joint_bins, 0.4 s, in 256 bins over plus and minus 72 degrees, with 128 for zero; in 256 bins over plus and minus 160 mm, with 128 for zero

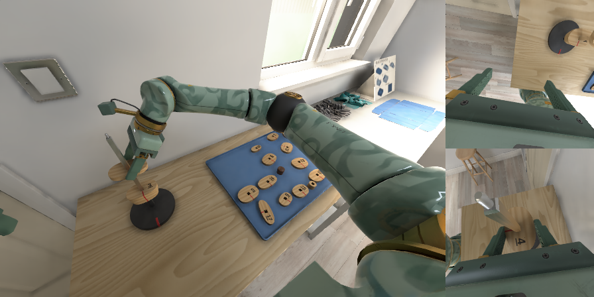R joints 100 21 -81 87 -95 75 -53, 539 56 221, -5 63 -77, 100 8 1, 59. L joints 139 59 -101 122 156 -120 103, 414 256 298, 0 0 -100, 0 -100 0, 110. Torso joints 220. Base. Head -28 42. Camera 193 -39 520, 66 -35 -67, -47 -88 0

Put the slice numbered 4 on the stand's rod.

114 129 125 126 126 116 124 131 128 128 128 128 128 128 128 255 128 128 128 128 128 128
